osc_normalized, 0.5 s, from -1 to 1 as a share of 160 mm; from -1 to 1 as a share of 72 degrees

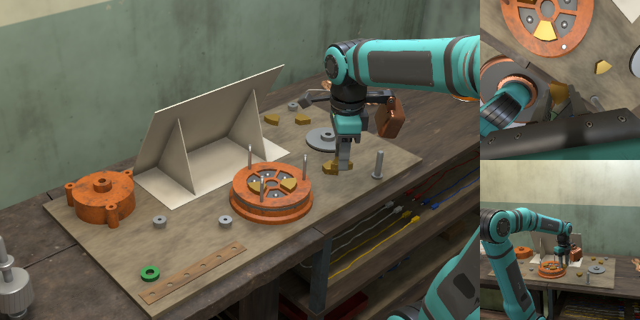R 396 -104 124, 0 -1 -100, 77 -64 0, 32. Camera -311 791 841, 64 -55 -54, -65 -76 0

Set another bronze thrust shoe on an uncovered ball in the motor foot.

[0.335, 0.578, -0.116, -0.002, 0.001, 0.100, 0.99]
